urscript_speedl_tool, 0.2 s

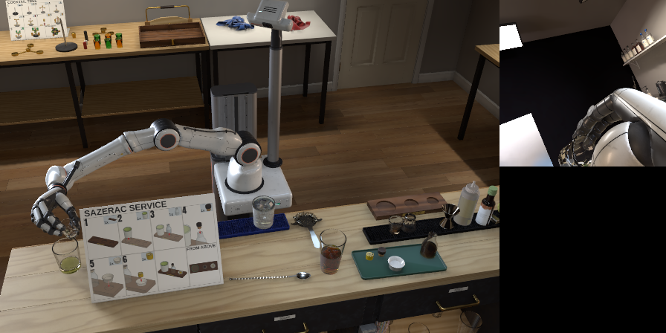R -589 1135 1259, 64 29 -71, -55 -47 -69, 39, tips 22 34 176, 34 94 178, 9 94 177, -15 61 79, -31 60 72. Base. Camera 1305, 0 58 82, 100 0 0

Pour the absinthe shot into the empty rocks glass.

speedl(in_tool([0.175, -0.092, -0.084, 0.39, -0.38, 0.35]), a=5)
rq_move(210)
set_thumb([0.000, 0.000, 0.000])
set_index([0.000, 0.000, 0.000])
set_middle([0.000, 0.000, 0.000])
set_ring([0.000, 0.000, 0.000])
set_little([0.000, 0.000, 0.000])
set_base([0.000, 0.000, 0.00])
